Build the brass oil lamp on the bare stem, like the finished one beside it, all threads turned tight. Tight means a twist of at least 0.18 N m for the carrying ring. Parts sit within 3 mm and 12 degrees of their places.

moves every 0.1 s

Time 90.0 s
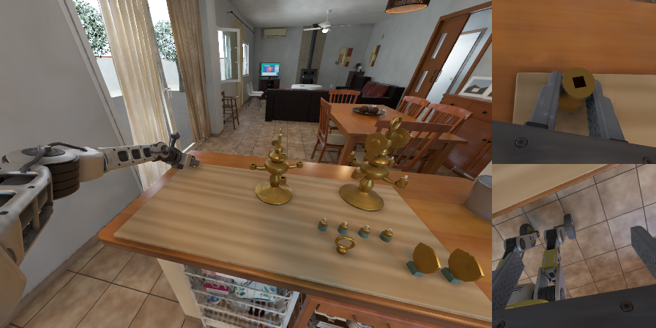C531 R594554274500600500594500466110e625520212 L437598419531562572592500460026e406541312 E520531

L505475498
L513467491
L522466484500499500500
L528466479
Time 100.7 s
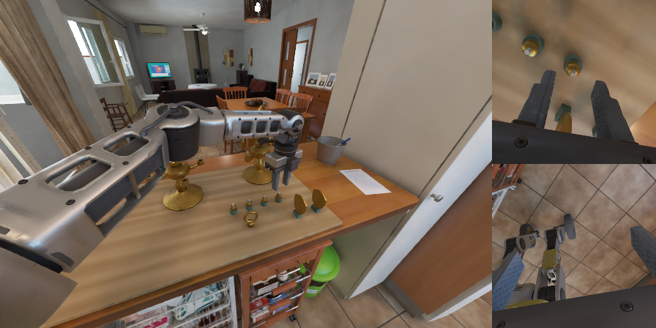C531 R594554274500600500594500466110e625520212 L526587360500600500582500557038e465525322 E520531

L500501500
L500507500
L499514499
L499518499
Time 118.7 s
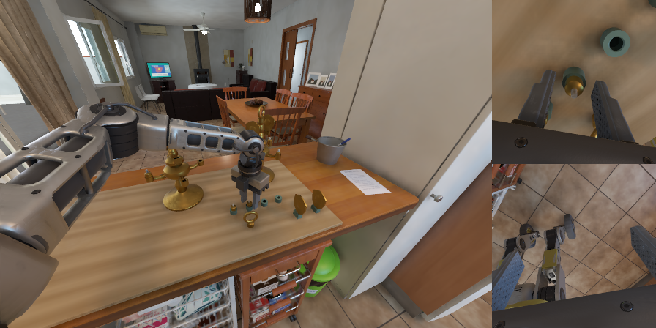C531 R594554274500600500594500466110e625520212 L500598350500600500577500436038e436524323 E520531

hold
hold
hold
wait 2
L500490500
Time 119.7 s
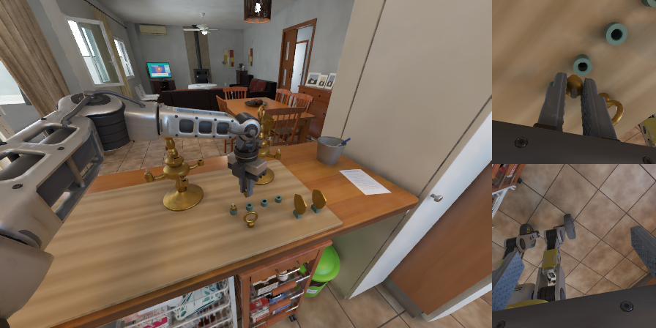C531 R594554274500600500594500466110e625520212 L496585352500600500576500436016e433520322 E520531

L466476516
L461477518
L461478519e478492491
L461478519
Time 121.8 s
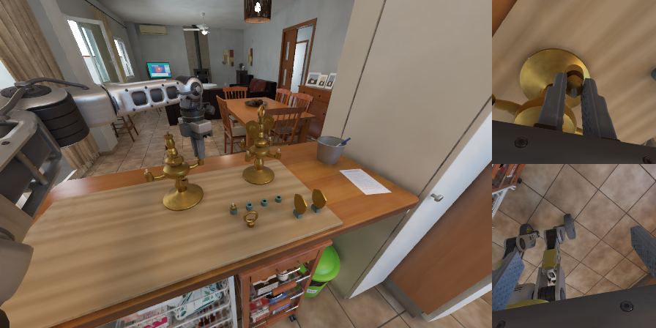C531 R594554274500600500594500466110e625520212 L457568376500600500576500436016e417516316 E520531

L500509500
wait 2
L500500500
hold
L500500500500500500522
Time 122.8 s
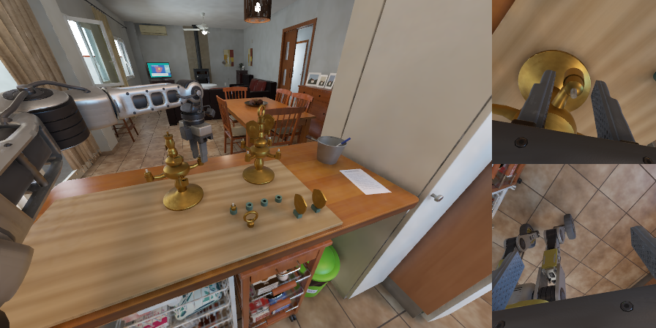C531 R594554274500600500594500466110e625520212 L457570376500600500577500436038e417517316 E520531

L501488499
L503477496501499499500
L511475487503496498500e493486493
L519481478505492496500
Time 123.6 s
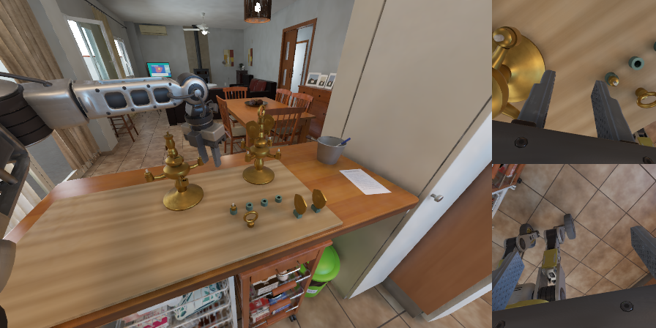C531 R594554274500600500594500466110e625520212 L472566359508598517589500455038e408514310 E520531

L525528472509487496500
L524530473509487496500
L522532475509487496500
L520532477509488496500e512504508
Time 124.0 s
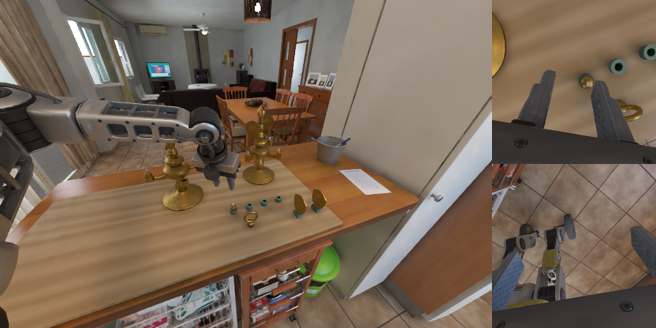C531 R594554274500600500594500466110e625520212 L481577349509595531596501471038e408517311 E520531

L516528482507490497500e514503509
L511520487505492498500e513503508
L506511493503495499500
hold
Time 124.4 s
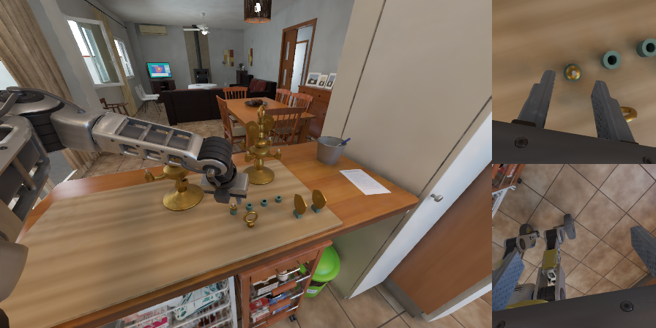C531 R594554274500600500594500466110e625520212 L487587343507591540598500483038e413518314 E520531

hold
L499500500
L500501500
L500507503
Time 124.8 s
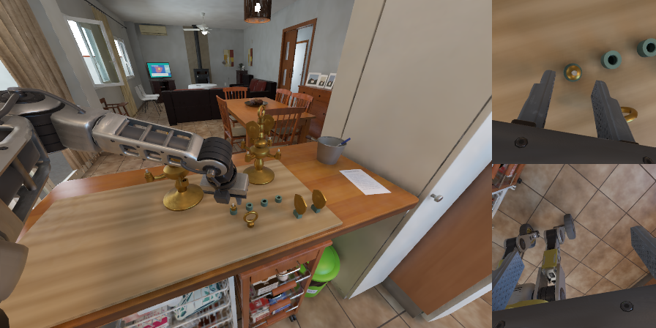C531 R594554274500600500594500466110e625520212 L487587343507591540598500483038e413518315 E520531

L501513506
L502516507
L502517507
L501515506
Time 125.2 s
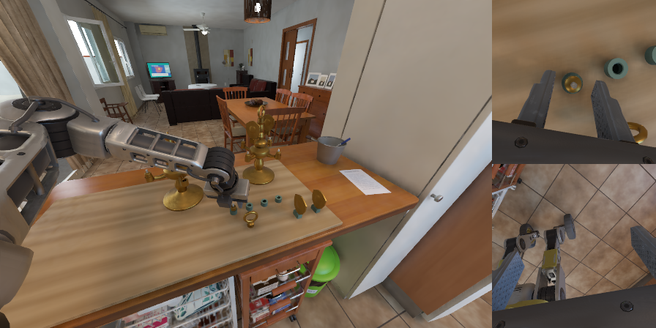C531 R594554274500600500594500466110e625520212 L487594346507591540599500483038e415521316 E520531

L501512505
L500507503
hold
hold
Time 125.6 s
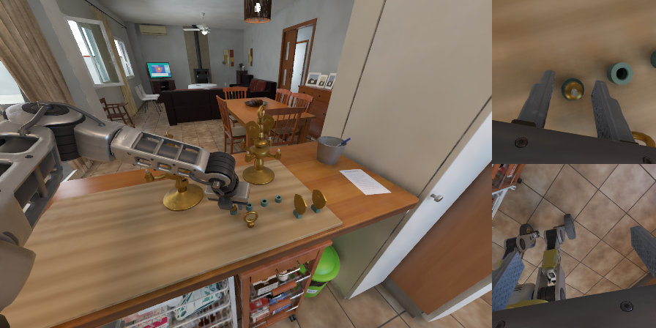C531 R594554274500600500594500466110e625520212 L487597347507591540599500483038e416523317 E520531

L500500500500500500462
hold
hold
hold
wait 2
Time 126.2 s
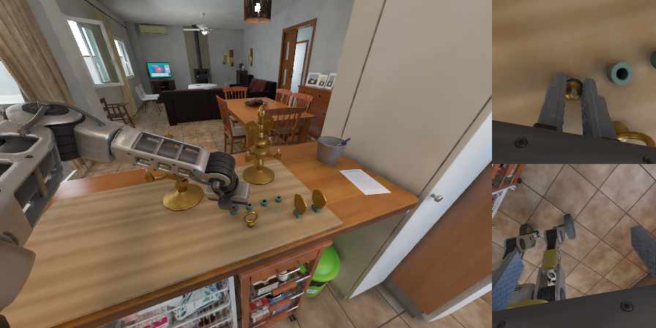C531 R594554274500600500594500466110e625520212 L487597347507591540599500483016e416523317 E520531

L501490500
L500479500
L496472499e491485493
L490470498
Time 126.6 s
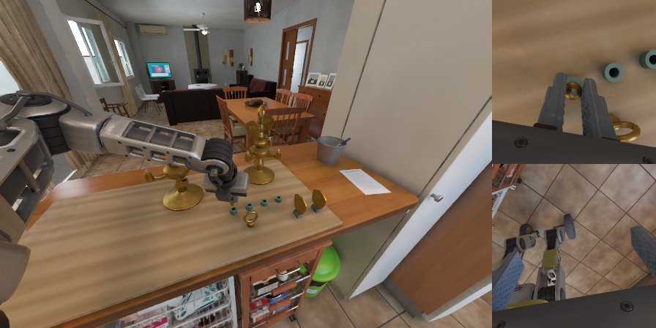C531 R594554274500600500594500466110e625520212 L486587347507591540598500483016e414519315 E520531

L479470495
L468471493
L462471492
L462471492
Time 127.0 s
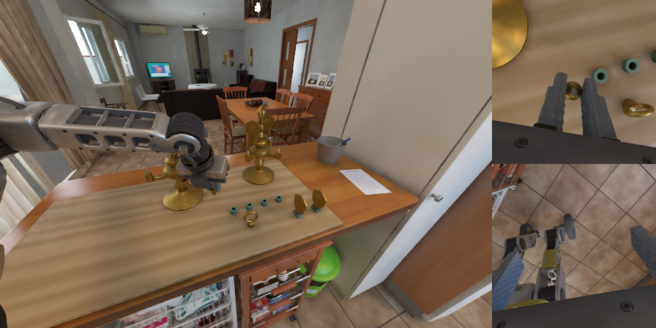C531 R594554274500600500594500466110e625520212 L472574344508591540598500483016e400517306 E520531

L463472493
L465474493
L471478494
L479484496
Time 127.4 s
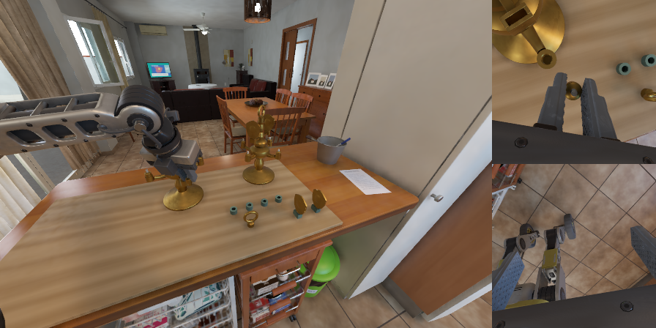C531 R594554274500600500594500466110e625520212 L458564341507591540598500483016e388521294 E520531

L489492498500501500500
hold
hold
hold
hold
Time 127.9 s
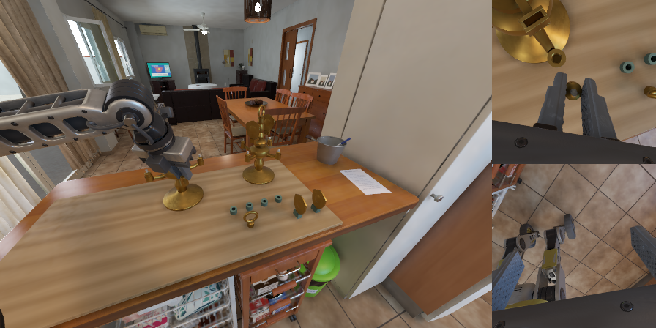C531 R594554274500600500594500466110e625520212 L457562340508591540598500482016e386523291 E520531

L495500510
L490501519
L490505520
L492509516
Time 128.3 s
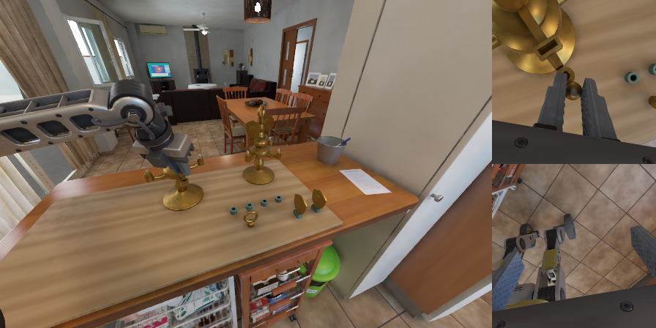C531 R594554274500600500594500466110e625520212 L453563346508591540598499482016e386523291 E520531

L495510509
L498509503
L500509500
L500509500500500501500
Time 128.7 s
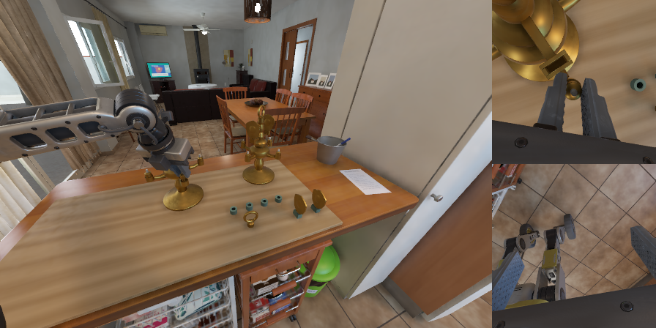C531 R594554274500600500594500466110e625520212 L452567349508591540598499482016e385525291 E520531

L500506500
hold
L500500500
hold
L500500500500500500522
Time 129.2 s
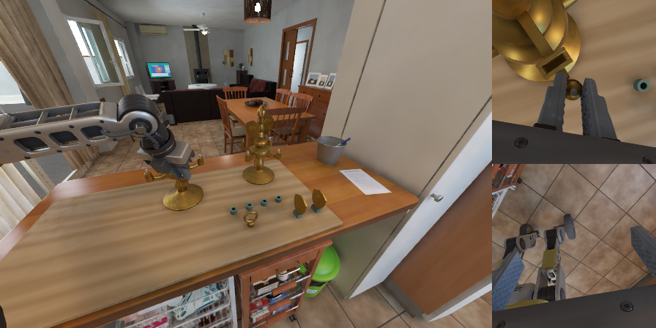C531 R594554274500600500594500466110e625520212 L452569349507591540598500482016e386525291 E520531

hold
hold
hold
L500498499
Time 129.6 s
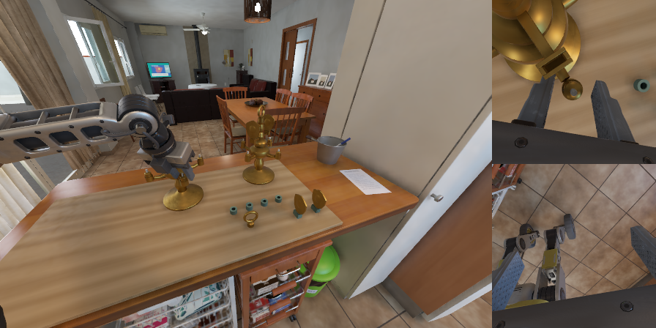C531 R594554274500600500594500466110e625520212 L452569349507591540598500482038e386525291 E520531

L501489495
L505480490500499500497e500491499
L518480487501496500500
L533486487502494500500
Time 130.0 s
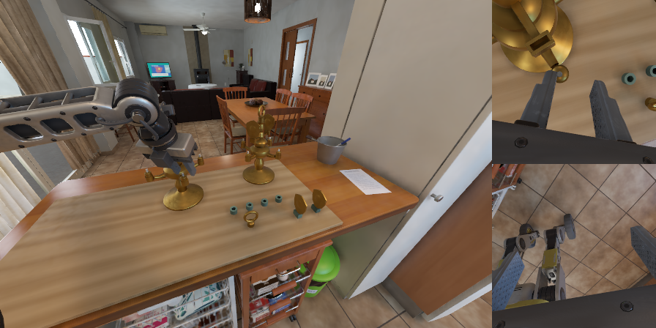C531 R594554274500600500594500466110e625520212 L458561344506591541599500485035e387521293 E520531

L543497491503493499497
L547507495503492499495
L548511496503492500500e546476532
L549512495503492500500e551478530
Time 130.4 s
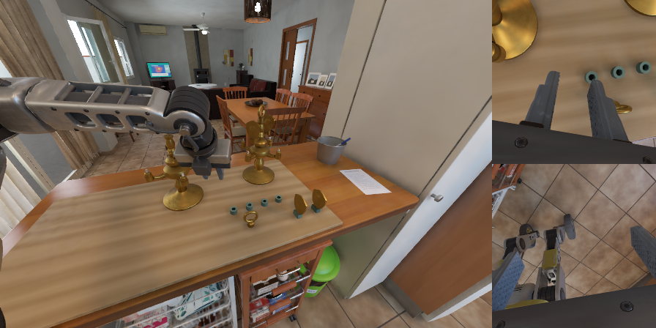C531 R594554274500600500594500466110e625520212 L478564342501589546600501497030e404511306 E520531

L549511495503492499500e554484526
L548512496503492499496
L548511496503492500500
L548511495503492500500
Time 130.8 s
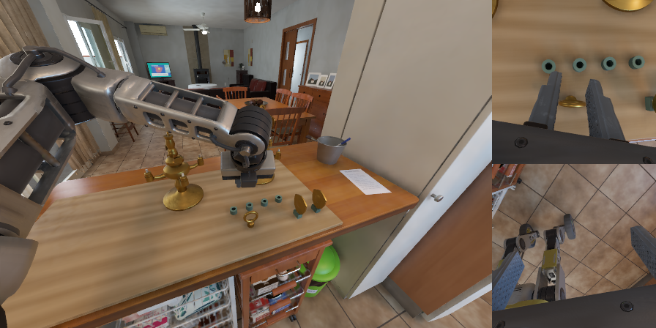C531 R594554274500600500594500466110e625520212 L500569340495587550600500510026e429506317 E520531

L548511495503492500500
L548511495503492500500e560501503
L548511495503493500500
L547511495503493500500
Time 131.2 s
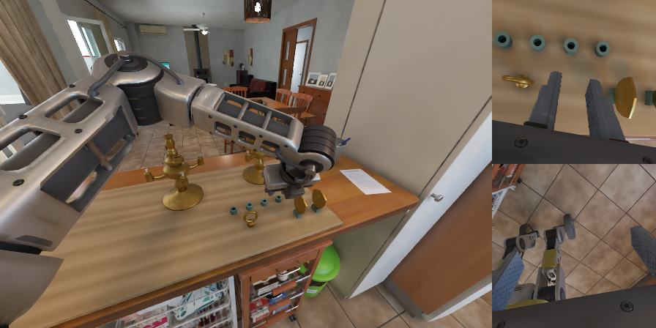C531 R594554274500600500594500466110e625520212 L521574338488584552598500522026e456507319 E520531

L547511495503492500500
L545511495503493500500
L537509496502494500500
L527506497502496500500
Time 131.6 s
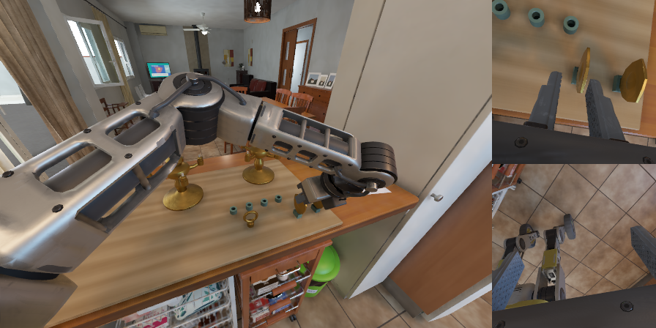C531 R594554274500600500594500466110e624520212 L537578337482583553595500532026e478513314 E520531

L514503498501498500500
hold
hold
hold
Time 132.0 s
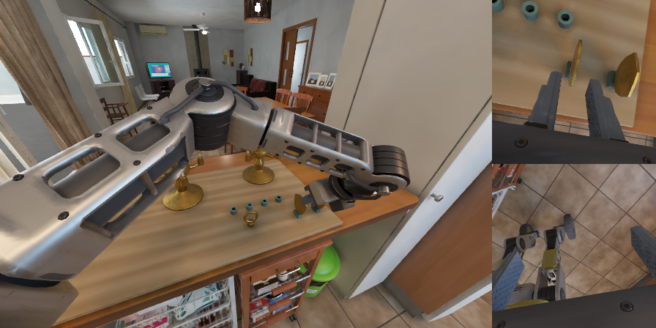C531 R594554274500600500594500466110e625520212 L541579336481582554594500534026e482514313 E520531

L498508506
L497517512500499500500
L496520514
L495519513
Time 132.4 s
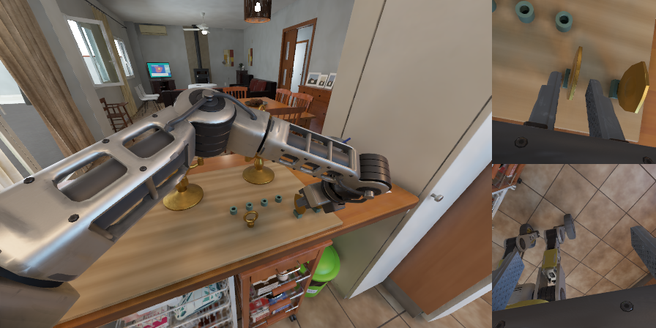C531 R594554274500600500594500466110e625520212 L539586341480582553594500534026e482518314 E520531

L495518512
L496516511
L498510506
hold
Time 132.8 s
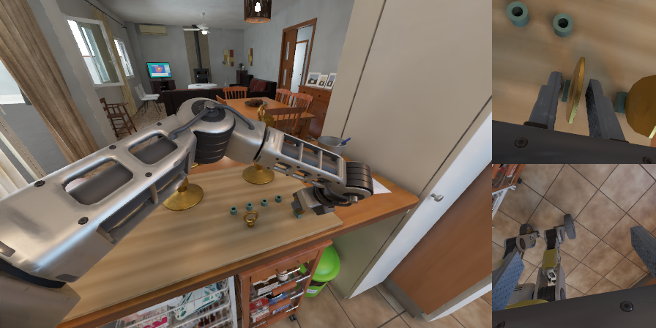C531 R594554274500600500594500466110e625520212 L538591344480582553594500534026e481522315 E520531

hold
L500499500500500500474
hold
hold
hold
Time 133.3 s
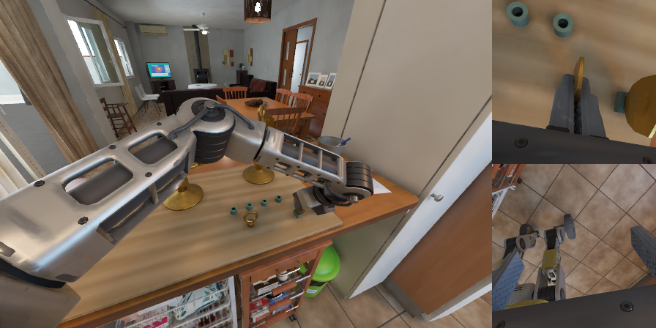C531 R594554274500600500594500466110e625520212 L538591344480582553594500534003e481522315 E520531

hold
hold
L500489500
L499478500
L493470501500502500500
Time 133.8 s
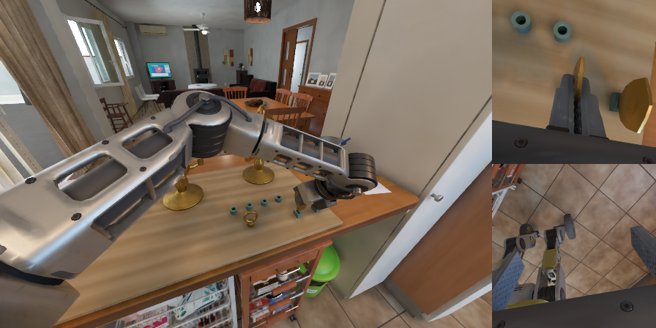C531 R594554274500600500594500466110e625520212 L537585344481582554594500534003e480519315 E520531

L485467503500505500500
L474466507500508500500
L464468509500510500500e454473507
L460469510500511500500
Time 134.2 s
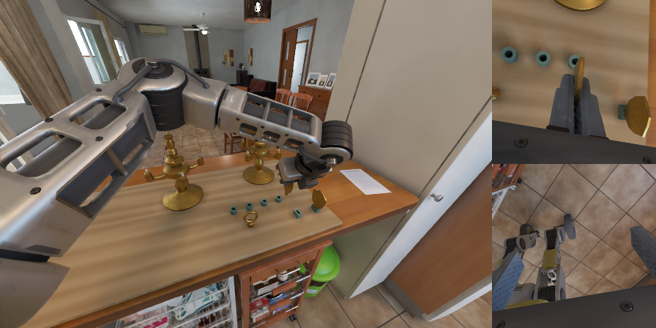C531 R594554274500600500594500466110e625520212 L525571347488582556598500521003e464509318 E520531

L460469510500512501500
L461469510500512501500
L460469510500512500500
L459469509500512500500
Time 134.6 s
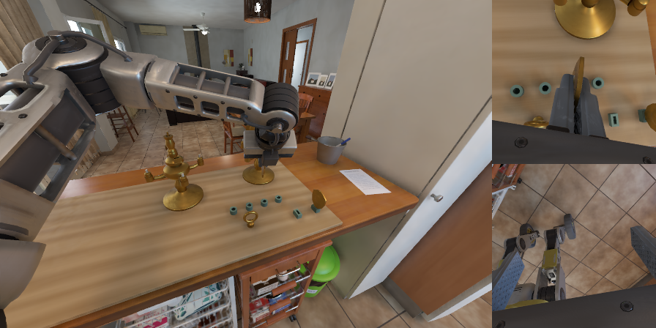C531 R594554274500600500594500466110e625520211 L507557351499582557600500502003e439502317 E520531

L460469509500512500500
L461469510500511500500
L460470510500511501500e452502481
L460469509500512501500e455504479
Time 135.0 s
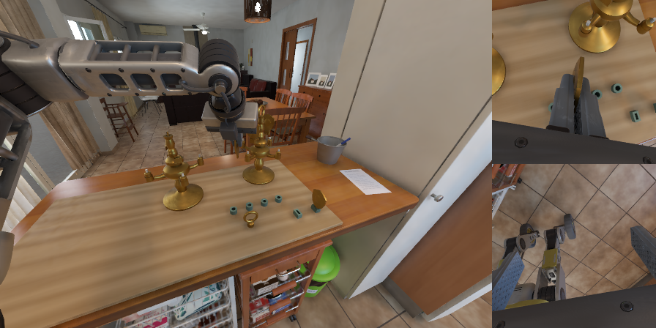C531 R594554274500600500594500466110e625520211 L491545355508582557599500487003e416502310 E520531

L460469509500512500500e459508480
L460469509500512500500
L460469509500512501500
L460469509500512501500
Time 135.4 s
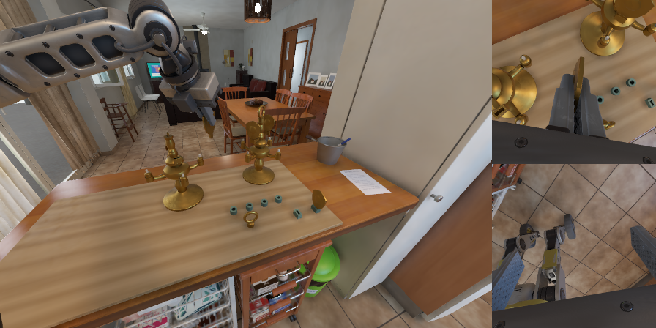C531 R594554274500600500594500466110e625520211 L472530359519582554594500466003e400507301 E520531

L460469509500512500500
L459472509500513500500
L458475509500514501500
L457485509500516501500
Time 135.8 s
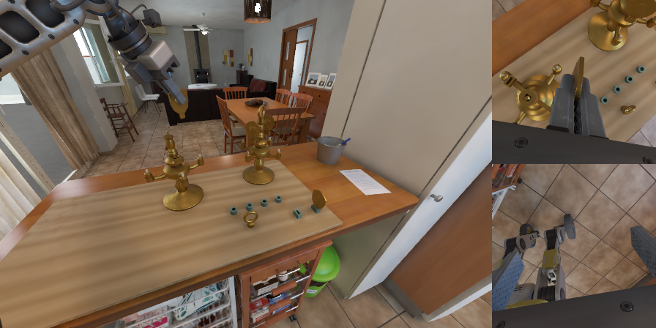C531 R594554274500600500594500466110e625520212 L455519362528582549587500451003e392511296 E520531

L457496509500517500500
L460514509500517500500
L465529507501517500500
L473540505501516501500
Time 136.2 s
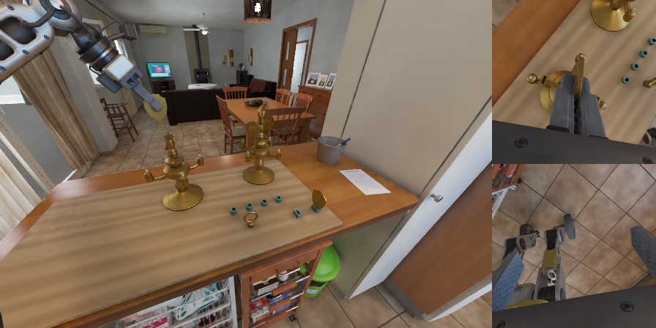C531 R594554274500600500594500466110e625520211 L436526366542582540569500428003e387519291 E520531

L481544503500513501500
L487539502500510500500
L491529501500508500500
L495515500
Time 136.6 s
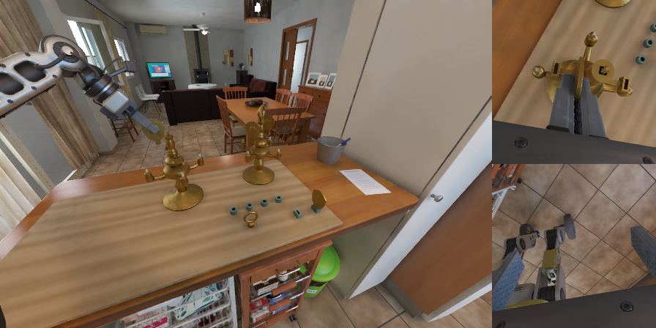C531 R594554274500600500594500466110e625520211 L431541367547582533558500419003e383526287 E520531

hold
L501500500
hold
L501500502
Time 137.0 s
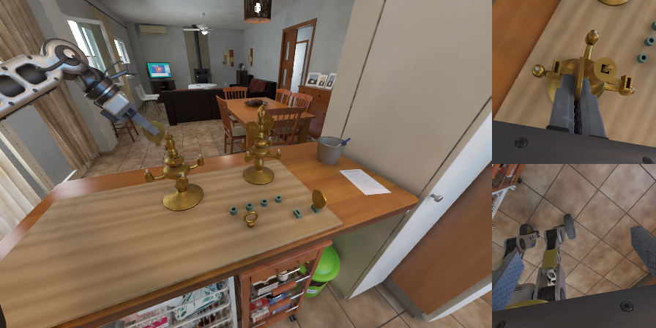C531 R594554274500600500594500466110e625520212 L431542367546582533558500419003e383527287 E520531

L503502509
L506504518
L507506521e510490513
L506505519e509490510
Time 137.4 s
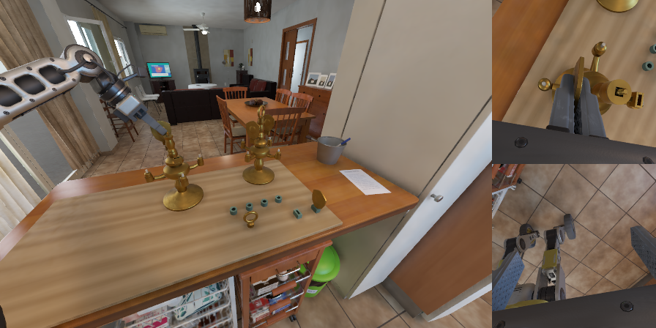C531 R594554274500600500594500466110e625520211 L433544373547582532558499419003e386524291 E520531

L503503511501500500500
L501504503
L500504500
L500503499
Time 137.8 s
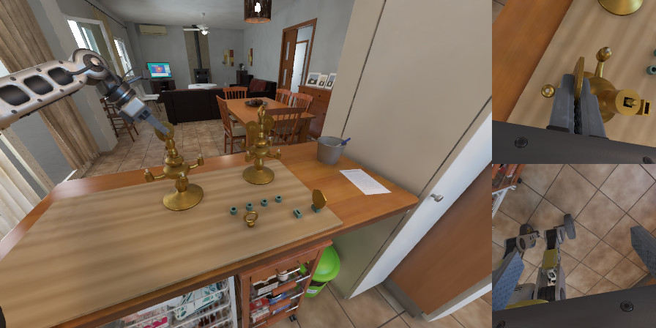C531 R594554274500600500594500466110e625520212 L434545376547582533558500419003e387523293 E520531

hold
L501501498
L502501497
L502501497
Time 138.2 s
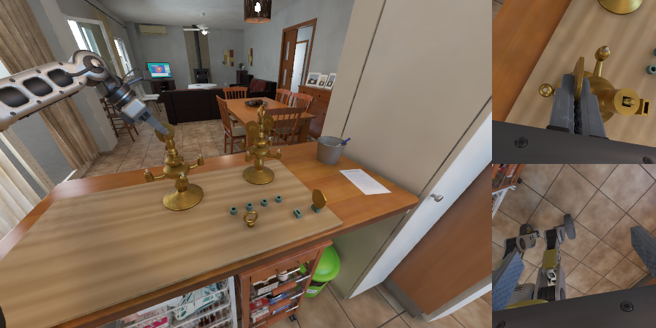C531 R594554274500600500594500466110e625520212 L434546375546582533558500419003e386523292 E520531

L501502500
L499504501
L499506502
L498506502
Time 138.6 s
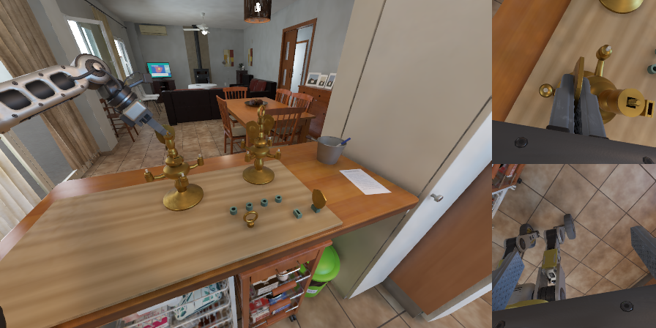C531 R594554274500600500594500466110e625520212 L434548376547582533558500418003e386524292 E520531

L499504501
hold
hold
L500500501500500500523
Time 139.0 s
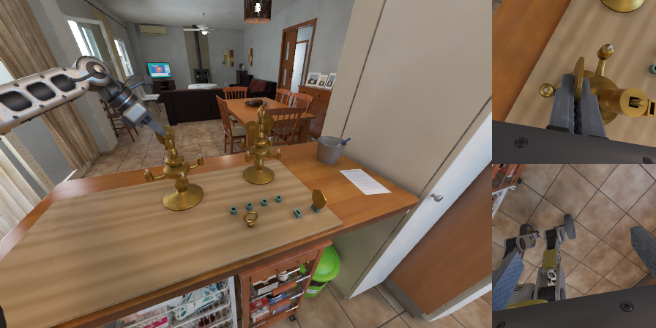C531 R594554274500600500594500466110e625520212 L434548376547582533558500419004e386524292 E520531

hold
hold
hold
L499499499
L493489495
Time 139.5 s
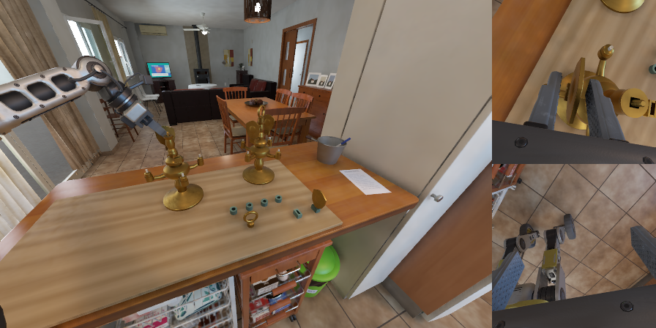C531 R594554274500600500594500466110e625520212 L434548376547582533558500419026e386524292 E520531

L488478491
L484469487
L487467486500499500500
L507476486499494501500
